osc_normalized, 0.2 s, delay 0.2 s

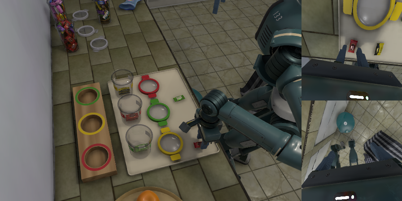R 371 -190 194, 0 0 -100, 0 -100 0, 110. L 193 438 38, -1 1 -100, 61 -79 -1, 31. Base. Camera 146 897 772, 31 -56 -77, -88 -48 0

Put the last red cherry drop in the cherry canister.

[0.000, 0.000, 0.000, 0.000, 0.000, 0.000, -1.00, -0.002, -0.001, -0.069, 0.000, 0.000, -0.014, 0.36, 0.000, 0.000, 0.000]
